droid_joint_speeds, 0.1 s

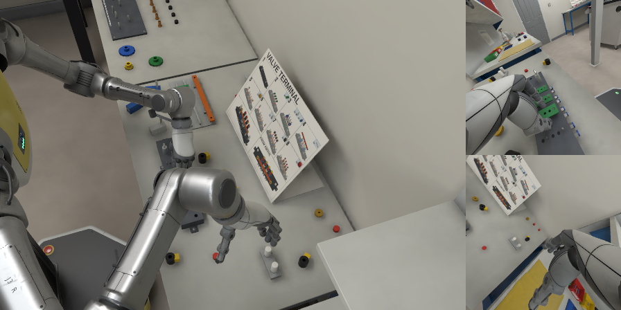R joints 33 85 -24 128 71 -84 32, 538 -433 369, -17 -25 -95, 95 21 -23, 104, tips 9 -10 133, 25 112 135, 6 113 135, -11 113 131. L joints 26 21 -39 101 67 -81 -35, 486 20 48, -21 -3 -98, 0 100 -4, 12, tips 15 -30 134, 17 -70 136, 8 -47 73, -11 -44 65. Torso joints 840. Base. Camera 371 -798 1221, 21 56 -80, 94 -33 2

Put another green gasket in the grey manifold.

[0.00, 0.00, 0.00, 0.00, 0.00, 0.00, 0.00, 0.00, 0.000, 0.000, 0.000, 0.000, 0.000, 0.000, 0.000, 0.000, 0.000, 0.000, 0.000, 0.000, 0.01, 0.01, 0.01, 0.02, 0.01, -0.01, 0.02, 0.85, 0.000, 0.012, 0.000, 0.000, -0.022, 0.000, 0.000, 0.000, 0.000, 0.000, 0.000, 0.000, 0.000, 0.000, 0.000, 0.00]
